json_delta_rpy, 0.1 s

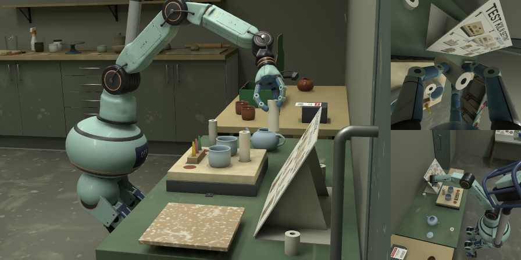R 603 -299 1014, 23 -64 -73, -26 -77 59, 32, tips 0 -24 145, 19 11 145, -23 12 146. Base. Camera 769 -2018 1362, -24 94 -24, 97 24 -3

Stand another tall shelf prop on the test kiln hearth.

{"arm": {"position": {"x": -24.5, "y": -8.5, "z": 6.4}, "rotation": {"roll": 0.6, "pitch": 0.2, "yaw": -1.9}, "grip": 0.12}}
